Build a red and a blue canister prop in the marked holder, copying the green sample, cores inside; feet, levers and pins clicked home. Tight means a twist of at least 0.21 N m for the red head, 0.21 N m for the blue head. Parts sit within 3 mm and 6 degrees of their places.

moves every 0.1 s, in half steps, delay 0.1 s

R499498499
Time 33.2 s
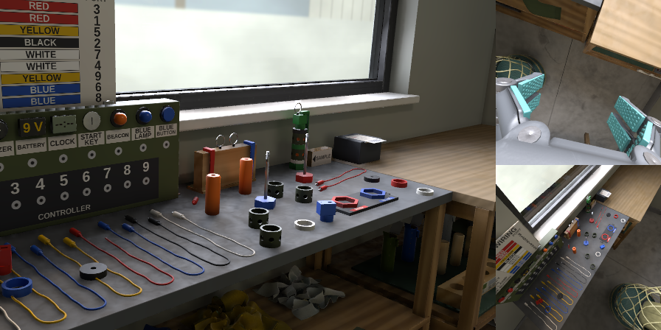C514 R688545575500600500570501571112e649381534

B505500503
B516500511
B530501522
B542501531
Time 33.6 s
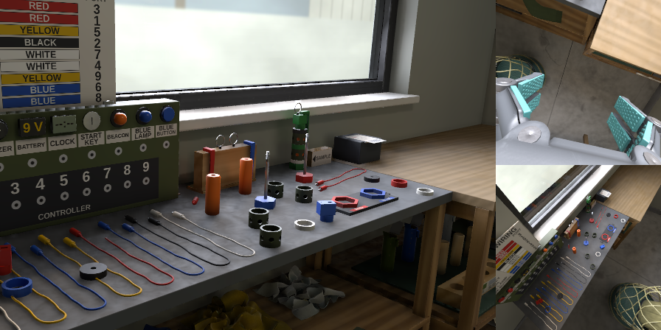C514 R678545580499600500567501574112e639381539

B549501534
R494500500 B551502536
B548502535
B540501527
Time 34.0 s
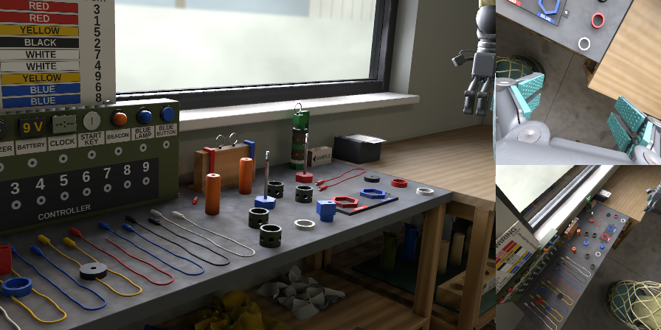C514 R639546598500600499559501581112e607381552

B527501517
R507498497 B513500509
hold
hold
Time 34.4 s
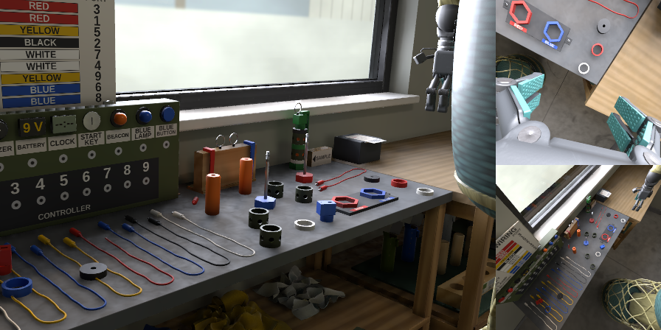C514 R628546603500600499557501582112e596382556

hold
hold
hold
hold
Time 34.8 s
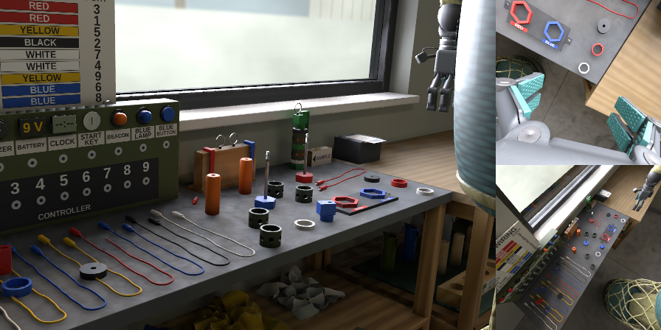C514 R627546603500600499557501583112e596382556

hold
hold
hold
R478504507500502500460
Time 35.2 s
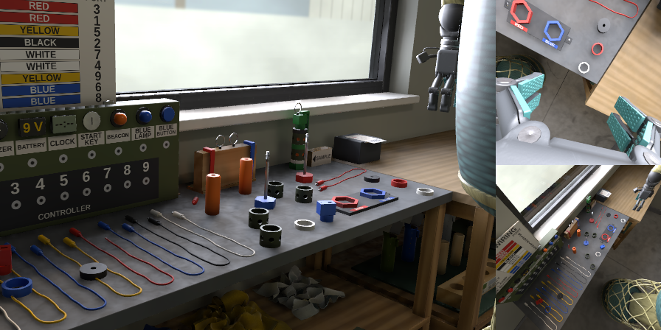C514 R628545603500600499557500582112e597381556

R457508513500504500460
R429512520500504500460
R408514526500504500460e421528490
R398516529500506500500e412534488
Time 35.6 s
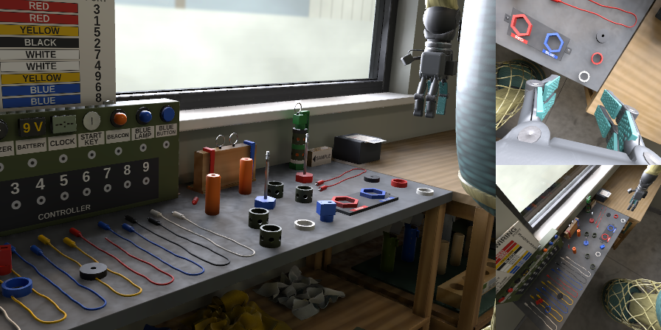C514 R614548607500600499559501581060e584386555

R398516529500508500500e418536486
R399516530501506502500e422536485
R401516529501506502500e424538484
R398516529501506502500e428540483
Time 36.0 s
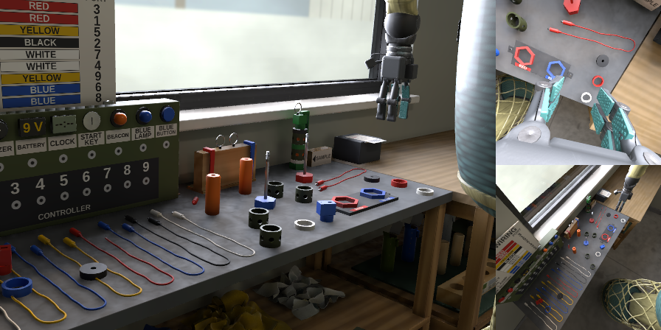C514 R592552613500600499563501577061e566395551

R399518530501506502500e432542482
R399518530501508502500
R401516529501508502500
R399516530501506502500e441548480
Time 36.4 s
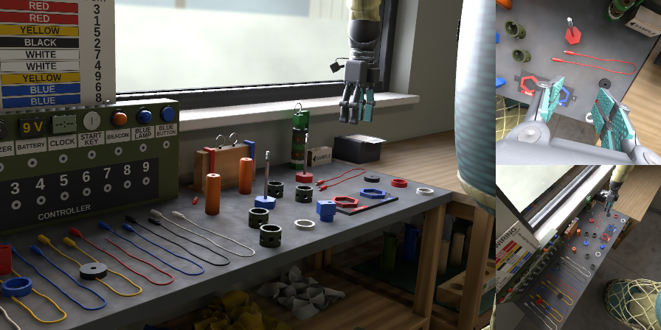C514 R570556620500600499568501574061e551405547

R401516529501506502500
R411514526500506500500
R426512522500504500500
R447508516501504502500e474528490
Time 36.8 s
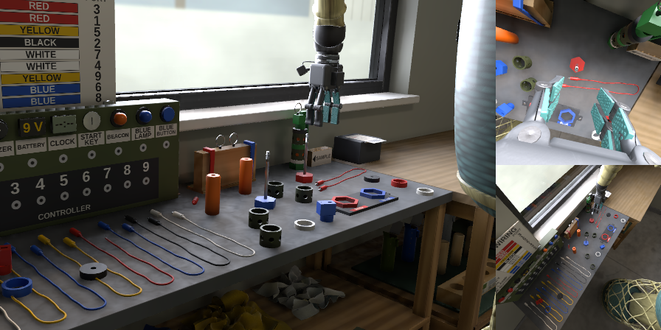C514 R550560625501600499570500571061e540415543

R466504511
R485502504
hold
R500498500
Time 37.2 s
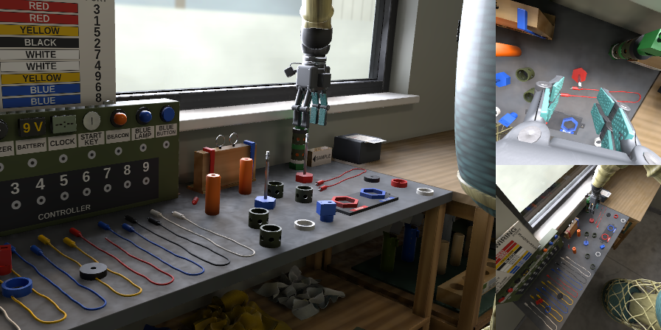C514 R545561627500600499571501570061e538418542

hold
hold
hold
R492510509502500499469
R482524519
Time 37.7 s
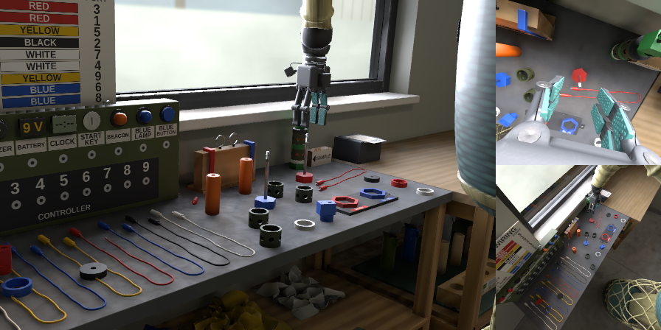C514 R545561627500600500571500570060e538419542

R484546518
R490564513
R497578505e497556525
R500582500e496560524
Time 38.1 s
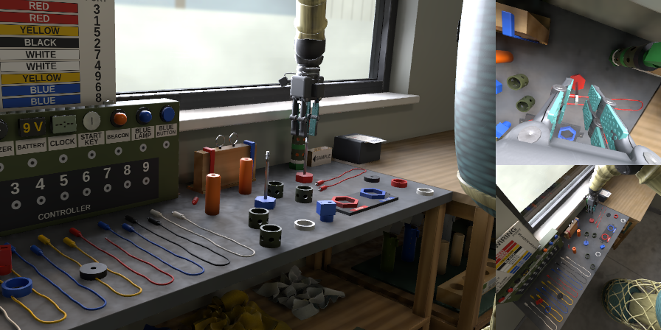C514 R542572631501600500571500570030e537430547

R499574498e499554521
R500560497e502544519
R500544497
R502528499
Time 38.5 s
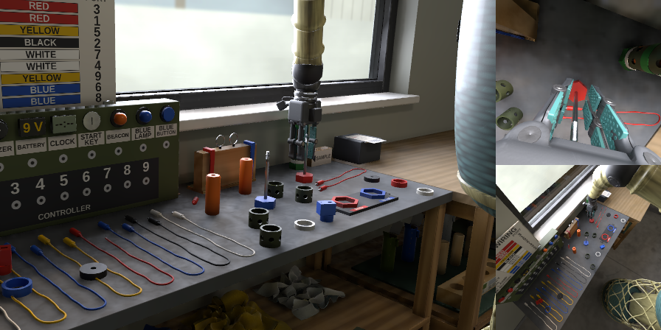C514 R542587630501600500571500570030e536440551

R502512499
R499502498
hold
hold
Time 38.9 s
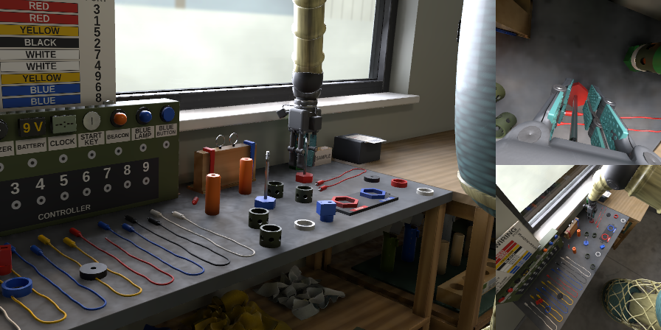C514 R542590630500600500571500570030e537441552

hold
hold
R500500500500500500470
hold
hold
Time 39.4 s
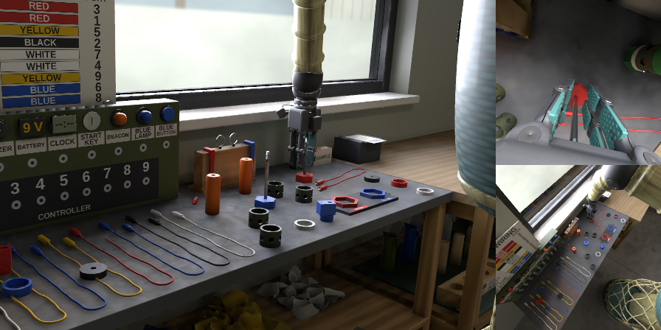C514 R542590631500600500571500570007e537441552

hold
hold
hold
R499488496
R501470492
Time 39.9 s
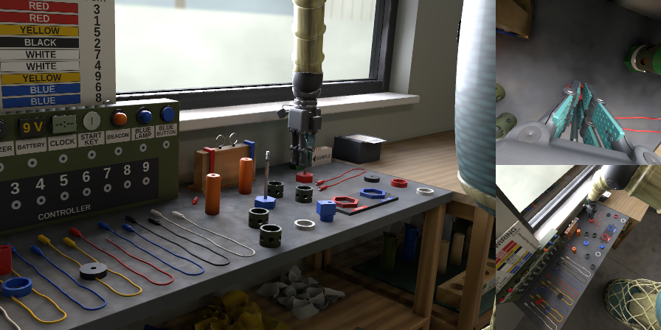C514 R542590630500600500571500570007e537441552

R507460477
R517466451500502500500e496454478
R525478427500504500500e496446472
R531490407499504498500e503444478
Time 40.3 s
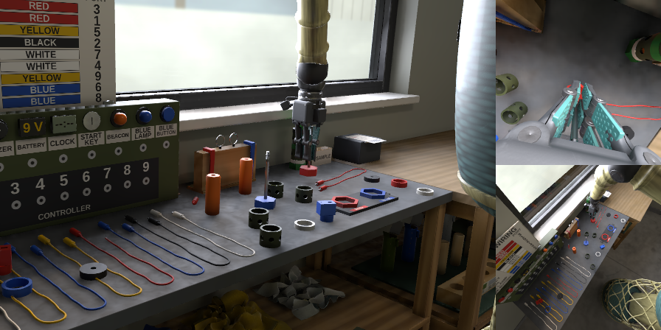C514 R545583621500600501572500569007e537430547

R535496396499504498500e508446481
R537498395499504498500e515446486
R539496394497504500500e523448494
R537496395497504500500e532448503
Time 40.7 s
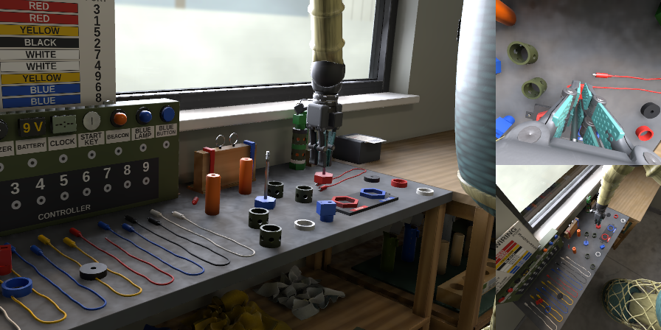C514 R554582599500600501574500567007e541417545

R535498399497504500500e543452512
R532498411500504500500e549460520
R526500429e551468526
R518500448497502500500e544480524
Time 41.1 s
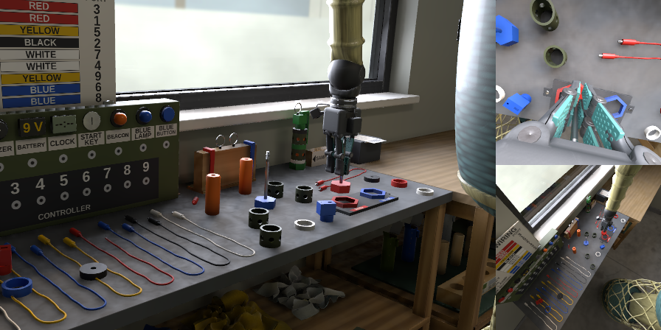C514 R561582579500600501576499565007e553407550

R509500470
hold
hold
R500498500
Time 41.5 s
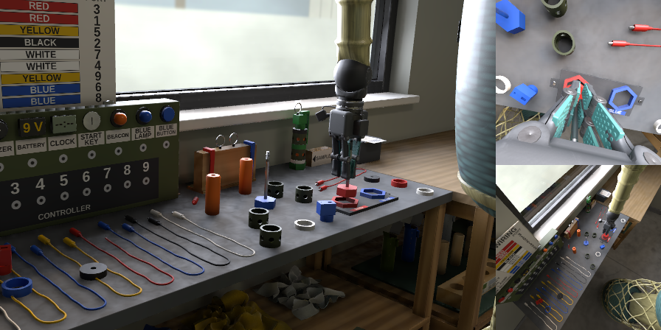C514 R562582576500600500576500565007e556406552

hold
hold
hold
hold
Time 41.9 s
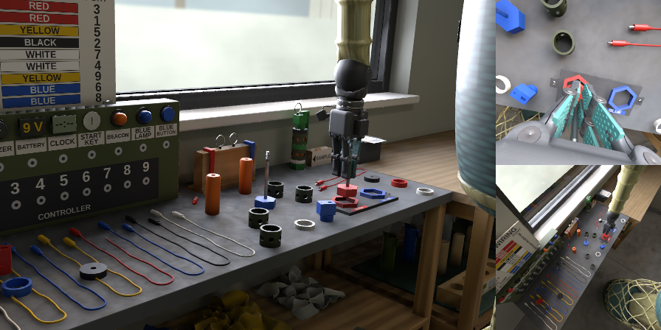C514 R562582576500600500576500565007e556406552

hold
R497508500
R497518500500502500500
R498518501
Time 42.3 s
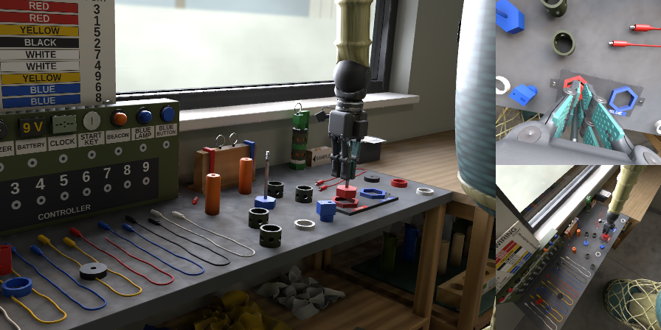C514 R562584576500600500577500564007e556408554

R500514500
R500510497
R500508497
hold
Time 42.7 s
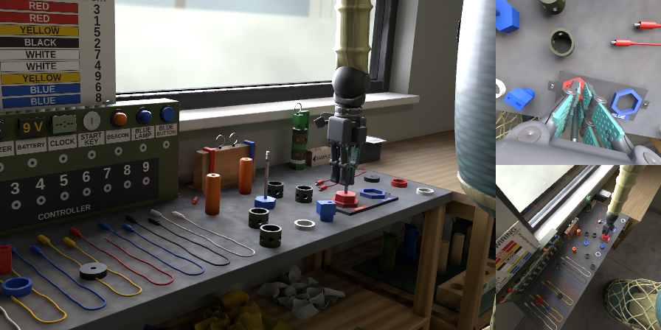C514 R562587576500600500577500564007e558410557

R500502500
hold
hold
hold
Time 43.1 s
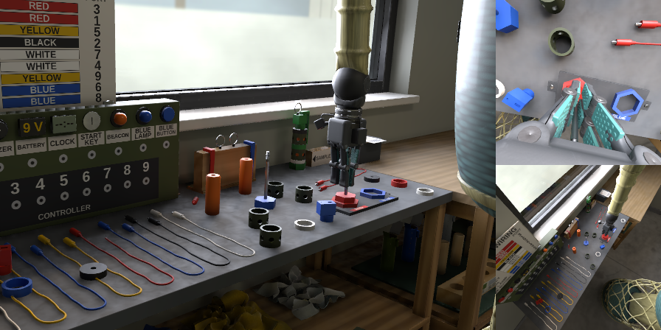C514 R561587576500600500577500564007e559410557

R500504500
R500508500
R500510500
R500514500
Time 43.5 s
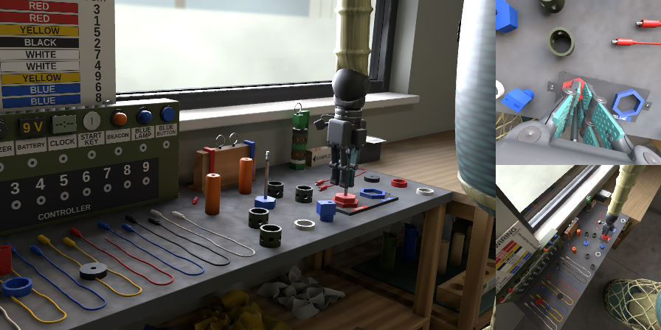C514 R561588576500600499577501564007e558411557

R500518500
R500522500
R502526499
R502530499
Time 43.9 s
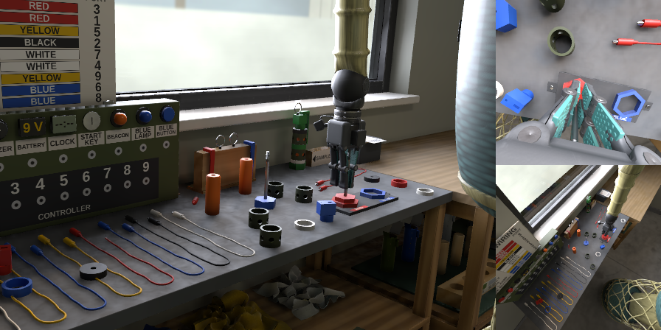C514 R561589576500600500577500564008e557412557

hold
hold
R498500501500500500500
hold
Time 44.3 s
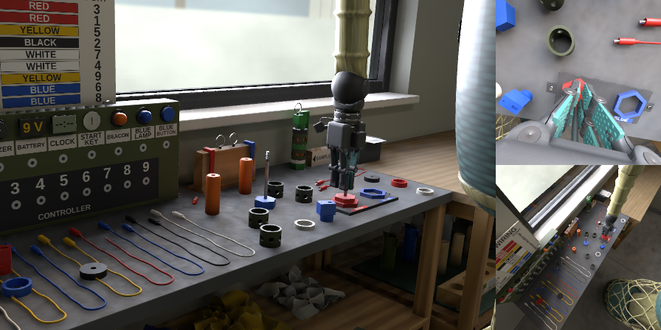C514 R561589576500600499577500564007e558413558

hold
hold
hold
hold
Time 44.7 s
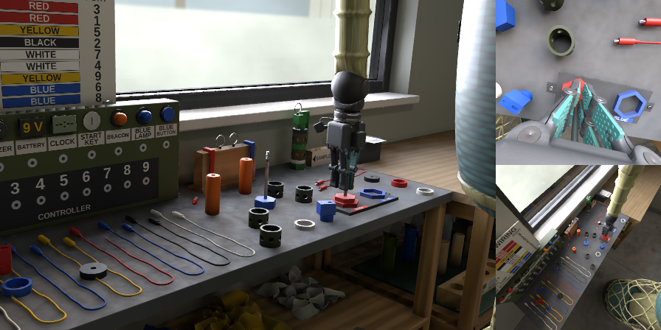C514 R561589576500600500577500564007e558413558

hold
R501498502
R501496502
hold
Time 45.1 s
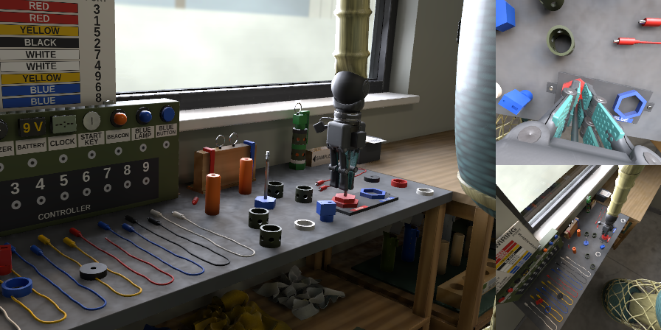C514 R561589576500600500577500564007e558412558

hold
R500498500
hold
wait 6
R500500500500500500540
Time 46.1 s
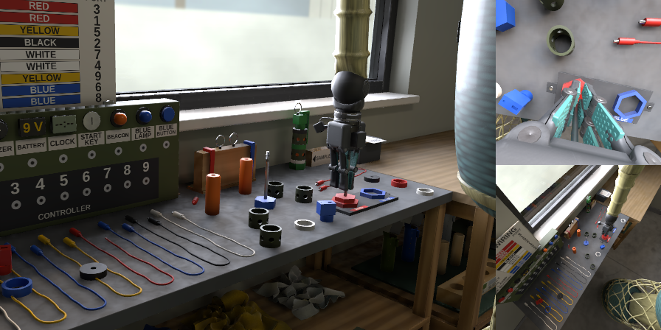C514 R561589576500600500577500564007e558412558

R500500500500500500540
R500500500500500500540
R499500498500500500540
R499500498500500500516
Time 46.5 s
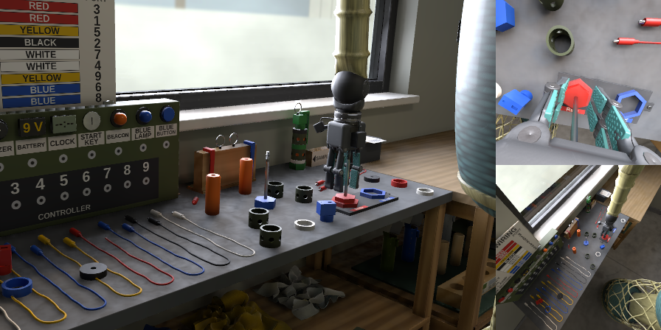C514 R561589576500600500577500564059e558412558

hold
R500494500
R497474500
R494448499
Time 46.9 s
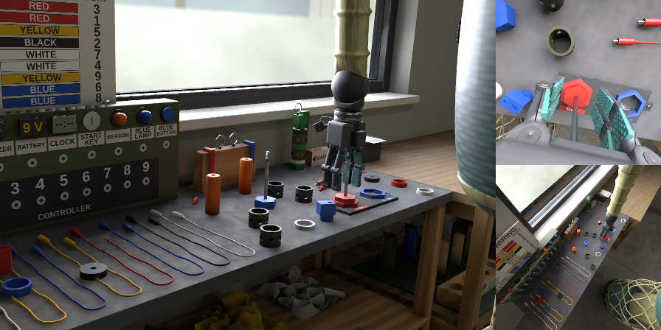C514 R561587576500600499577500564060e557411556

R490420497
R485404494500498500500e443436395
R483404495e446442392
R478420494
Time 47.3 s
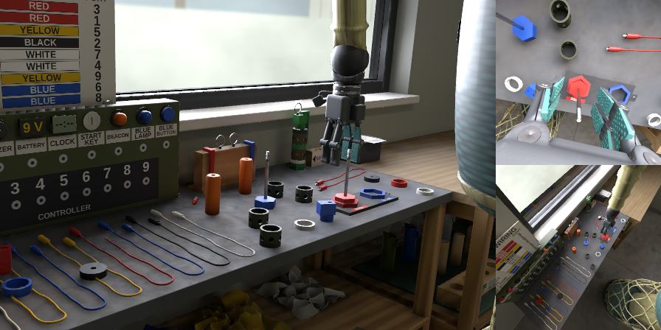C514 R559568575500600500577500564060e547397536

R462452494
R440478491500498500500
R415494485500496500500
R398500480500494500500e430530420
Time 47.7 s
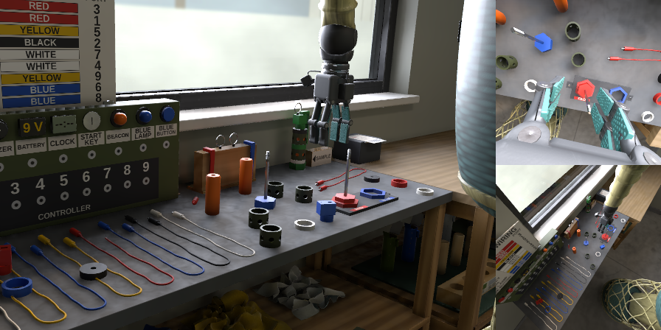C514 R546561573500600500576500565060e538396520

R394502479e432534419
R394500479500496500500e457522442
R408500483500496500500e485506474
R425502488500496500500e497500492
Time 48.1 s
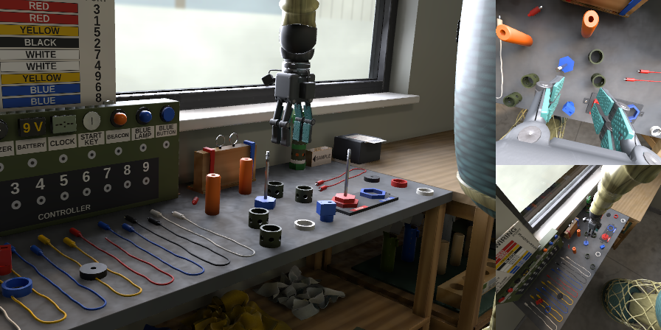C514 R524562568501600500573499568060e527401507

R445502492e499500498
R464500493500498503500e502498503
R482498494e505496506
Re505498506
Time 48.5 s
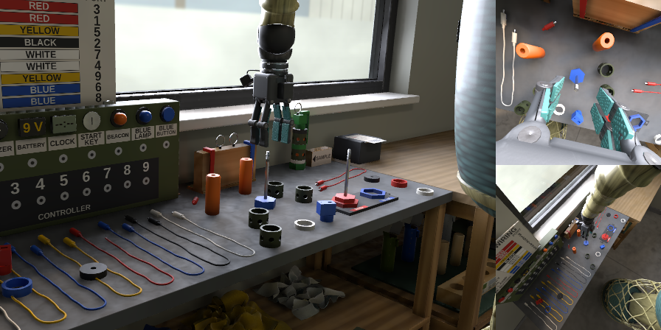C514 R516562567501600500572500569060e527401506

R500500500
hold
R497502502500500500470
R491512507
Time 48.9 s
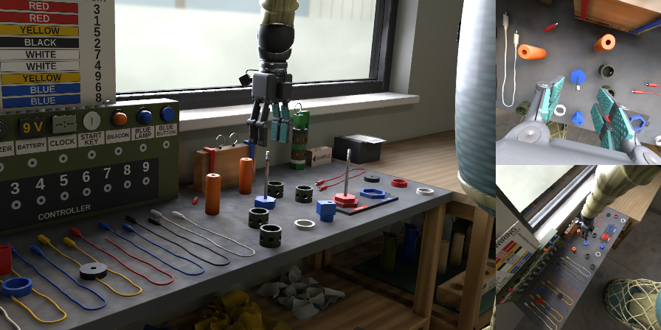C514 R515562567500600500572500569060e527401506

R486526511
R487548510
R492566506
R498578501
